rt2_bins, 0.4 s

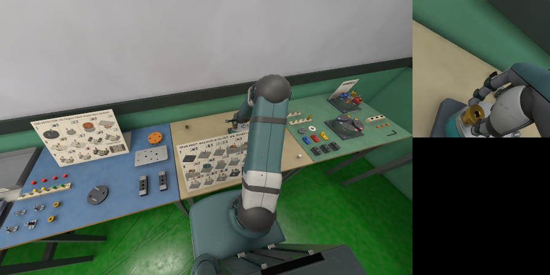R 611 -172 95, 0 0 -100, 94 -33 0, 5, tips 4 33 125, 27 61 126, 6 45 71. Base. Camera 13 158 818, 59 -12 -80, -20 -98 0

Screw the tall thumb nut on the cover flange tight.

0 128 128 128 128 128 128 255 130 128 126 125 128 128 128 128 128 128 128 128
